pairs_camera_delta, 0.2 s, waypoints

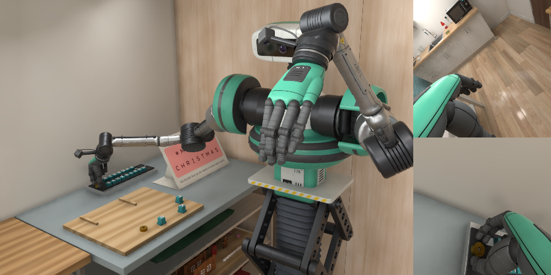R -442 186 1791, 4 96 29, -56 -22 80, 29, tips 15 24 124, 24 68 125, 6 69 125, -10 40 66, -21 39 59. L 129 13 738, 3 95 30, 61 -26 75, 96, tips 15 12 123, 21 -106 124, 4 -106 125, -13 -107 122, -28 -104 102. Base. Camera 728, -3 -96 -29

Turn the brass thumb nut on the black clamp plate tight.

R: position x=+0 y=+1 z=+0 rotation rx=-1.2 ry=-23.8 rz=-6.8 grip=-1 thumb thumb_x=+0 thumb_y=+0 thumb_z=+0 index index_x=+0 index_y=+0 index_z=+0 middle middle_x=+0 middle_y=+0 middle_z=+0 ring ring_x=+0 ring_y=+0 ring_z=+0 little little_x=+0 little_y=+0 little_z=+0 | L: position x=-1 y=+0 z=+0 rotation rx=-0.1 ry=+0.0 rz=+0.0 | base forward=+0 left=+0 turn_left=+0.0
